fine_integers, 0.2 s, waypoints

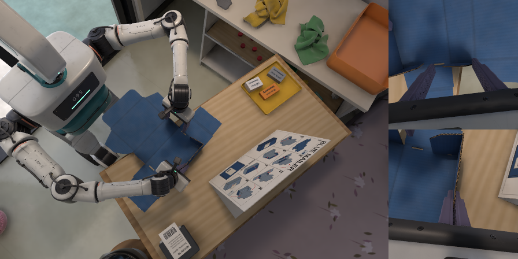R 612 43 42, 6 50 -86, 100 -9 2, 3. L 469 175 84, -3 -12 -99, -100 7 2, 87. Base. Camera 698 -98 1113, -13 27 -95, 82 57 5
61225,4342,4242,-20179,-18574,-5593,258,46885,17480,8384,20756,-22184,1029,8734,0,0,0

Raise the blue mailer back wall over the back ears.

60754,4422,3546,-19801,-18854,-5334,0,47851,17640,8584,20634,-22469,1227,8608,1,-5,-2
